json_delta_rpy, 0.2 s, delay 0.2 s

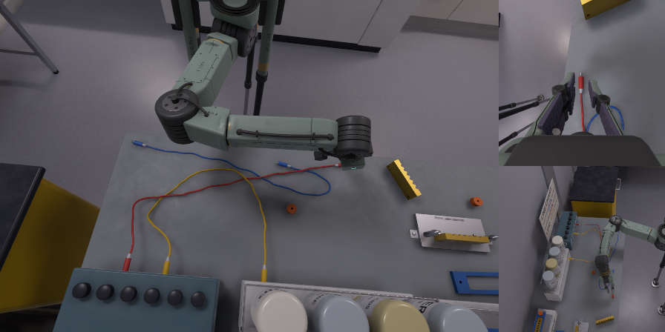R 634 286 76, -16 45 -88, 98 -6 -21, 23. Base. Camera 887 -87 697, -39 12 -91, 14 99 7

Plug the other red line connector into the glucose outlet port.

{"arm": {"position": {"x": -4.1, "y": 0.1, "z": -18.0}}}
